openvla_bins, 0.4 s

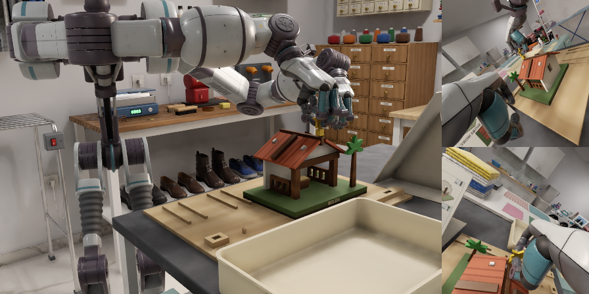R 232 -47 1000, 7 98 17, 45 12 -89, 0, tips 23 43 133, 27 68 136, 9 55 79. L 348 -51 1251, 3 100 -2, -2 2 100, 13, tips 24 -35 133, 26 -82 135, 8 -55 93. Camera 396, -3 -97 -24

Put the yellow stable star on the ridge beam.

120 106 123 128 123 127 26 128 123 128 127 136 127 128 127 137 128 128 128 128 128 128 27 128 128 128 128 128 128 128 128 128
